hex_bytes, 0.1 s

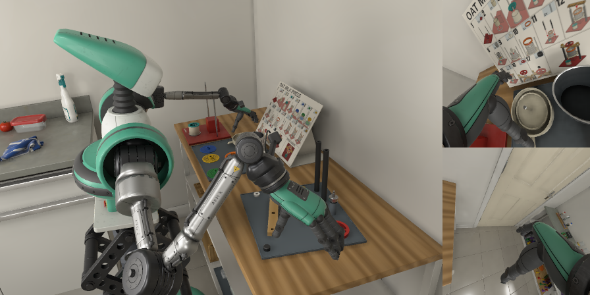R 126 490 558, -1 100 0, 92 0 -40, 96, tips 15 -12 123, 21 106 124, 4 106 125, -13 107 122, -28 104 102. L 61 730 1676, 0 100 0, -78 0 -62, 96, tips 15 31 112, 21 -124 112, 4 -125 113, -12 -125 110, -29 -120 89. Base. Camera 816, -4 44 90, 100 8 0

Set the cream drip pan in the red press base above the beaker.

80080080080080080000080080080080080080080080080080080080080080080080A825889800800800000800800800800800800800800800800800800800800800800800800
